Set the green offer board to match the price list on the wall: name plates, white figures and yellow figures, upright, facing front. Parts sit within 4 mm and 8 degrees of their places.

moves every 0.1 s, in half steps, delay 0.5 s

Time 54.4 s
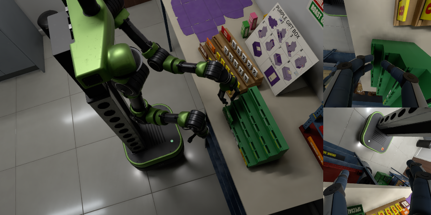C563 R496819374470587539430452553126t500425646i512574647m488574647e430800394 L545804409506596472597501524017t500518645i512483647m488483647e457779462

L505484645503494497500
L507484645503494497500
L507484645503494495500
L504482643501494496500
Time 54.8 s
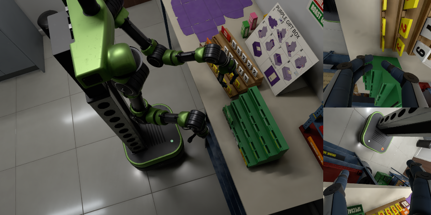C563 R496819374470587539430452553126t500425646i512574647m488574647e430800394 L547802433508596473596499528018t500518645i512483647m488483647e454785473

L504482643501494496500
L504480643501494498500
L507480645503494497500
L507480645503494497500
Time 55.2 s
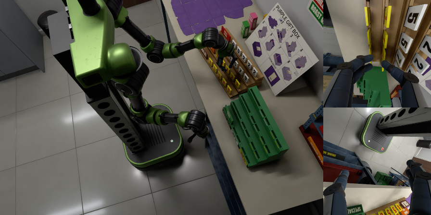C563 R496819374470587539430452553126t500425646i512574647m488574647e430800394 L549800457511596474595497531018t500518645i512483647m488483647e452788483

L507480645503494497500
L505482639501496498500
L503486631501496498500
L503492613
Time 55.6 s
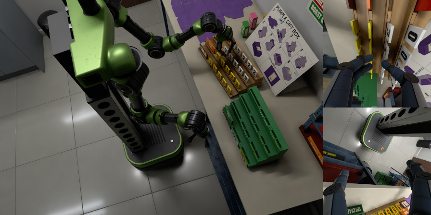C563 R496819374470587539430452553126t500425646i512574647m488574647e430800394 L551797481514596475594495534018t500518645i512483647m488483647e452789492

L501500586
L501502555
L501502529
hold
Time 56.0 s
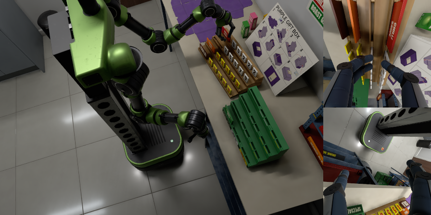C563 R496819374470587539430452553126t500425646i512574647m488574647e430800394 L553794502516596477593493537018t500518645i512483647m488483647e454787500

hold
hold
hold
hold
